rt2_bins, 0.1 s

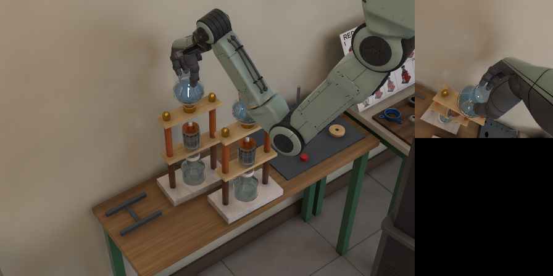R 634 62 456, 1 -1 -100, 97 -26 1, 46, tips 20 23 149, 31 88 150, 7 88 150, -14 52 67. Base. Camera -410 994 1509, 53 -51 -68, -71 -71 -2

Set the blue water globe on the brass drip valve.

0 128 128 126 128 128 128 187 128 128 128 128 128 128 128 128 128 128 128 128 128 128 128
